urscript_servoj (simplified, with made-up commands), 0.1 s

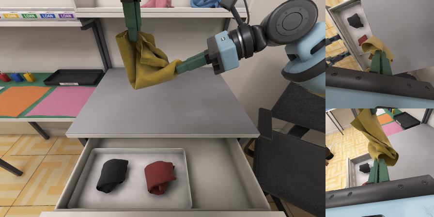R joints 119 39 -59 99 109 -59 -23, 573 -49 369, 18 86 -48, 98 -19 2, 2. L joints 164 1 -113 42 131 -105 98, 600 67 439, 0 0 -100, 86 -51 0, 3. Torso joints 257. Base. Head 0 42. Camera 242 0 523, 74 0 -67, 0 -100 0
right: servoj([2.0703, 0.6843, -1.0280, 1.7217, 1.9087, -1.0339, -0.4033])
right: rq_move(250)
left: servoj([2.8671, 0.0204, -1.9729, 0.7358, 2.2882, -1.8363, 1.7079])
left: rq_move(248)
set_torso([0.257])
set_base([0.000, 0.000, 0.0000])
set_head([0.0016, 0.7323])

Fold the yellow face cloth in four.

right: servoj([2.1924, 0.6184, -1.0269, 1.6123, 1.9224, -1.1796, -0.3969])
right: rq_move(255)
left: servoj([2.8641, 0.0410, -1.9474, 0.7571, 2.2643, -1.8414, 1.5948])
left: rq_move(255)
